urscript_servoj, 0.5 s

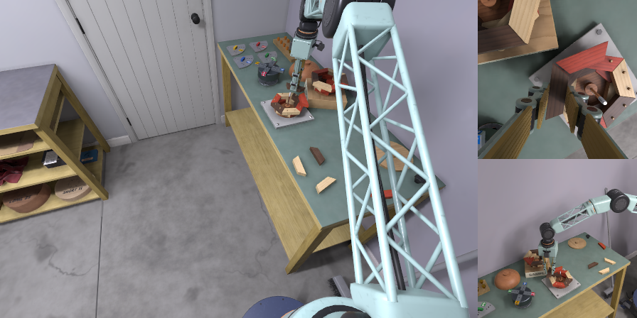R joints -1 67 46 0 67 113, 1094 19 124, 0 0 -100, -93 37 0, 29. Torso joints 222. Base. Camera 55 217 795, 62 6 -78, 9 -100 0
servoj([-0.0185, 1.1743, 0.8090, -0.0009, 1.1618, 1.9733])
rq_move(213)
set_torso([0.222])
set_base([0.000, 0.000, 0.0000])

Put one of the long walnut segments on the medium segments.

servoj([-0.0223, 1.1815, 0.8316, -0.0105, 1.1316, 1.9811])
rq_move(226)
set_base([0.000, 0.000, -0.0003])
